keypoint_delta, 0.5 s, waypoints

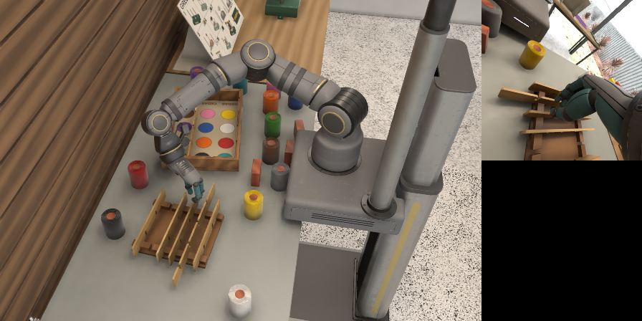R -123 987 850, 1 100 1, 69 0 -73, 12, tips 12 27 105, 17 52 106, 3 52 105. Base. Camera 1878, 0 71 70, 100 0 0

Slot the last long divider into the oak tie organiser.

R507517421486500486513500513t499500500i500500500m500500500 B500500500
